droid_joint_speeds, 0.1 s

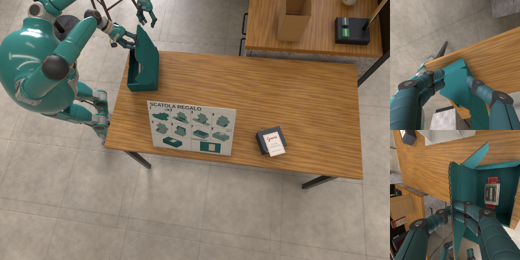R joints 147 44 -103 97 -86 73 87, 553 -19 299, 56 -7 -82, -82 7 -57, 0, tips 0 -10 145, 12 5 145, -12 5 145. L joints 115 52 -80 57 -66 95 -7, 603 183 214, -10 -19 -98, 78 -62 4, 38, tips 0 28 146, 12 -27 146, -12 -27 147. Torso joints 437. Base. Camera 848 -891 1364, -4 34 -94, 99 -11 -8

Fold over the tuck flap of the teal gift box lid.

[0.11, -0.07, -0.24, 0.69, -0.90, -0.07, 1.03, 1.00, 0.000, 0.000, 0.000, 0.000, 0.000, 0.000, 0.000, 0.000, 0.000, 0.00, 0.00, 0.00, -0.02, 0.00, 0.00, -0.02, 0.70, 0.000, 0.000, 0.000, 0.000, 0.000, 0.000, 0.000, 0.000, 0.000, -0.001, 0.000, 0.000, 0.00]
